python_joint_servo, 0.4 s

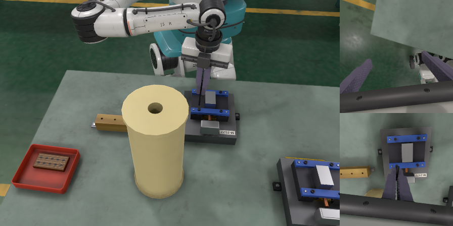R joints 93 46 -83 115 96 -98 -74, 398 -178 167, -1 -1 -100, 59 80 -1, 4. L joints -20 124 33 103 123 -91 29, 398 362 294, 0 0 -100, 0 -100 0, 128. Torso joints 287. Base. Camera 952 -484 790, -61 22 -76, 34 94 0
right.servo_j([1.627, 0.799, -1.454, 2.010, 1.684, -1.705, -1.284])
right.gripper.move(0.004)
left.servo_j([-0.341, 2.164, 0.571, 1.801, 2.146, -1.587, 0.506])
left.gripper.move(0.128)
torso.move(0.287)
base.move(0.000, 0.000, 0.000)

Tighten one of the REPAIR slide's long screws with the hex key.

right.servo_j([1.629, 0.804, -1.473, 2.018, 1.672, -1.680, -1.303])
right.gripper.move(0.000)
left.servo_j([-0.342, 2.162, 0.569, 1.803, 2.144, -1.585, 0.506])
torso.move(0.288)
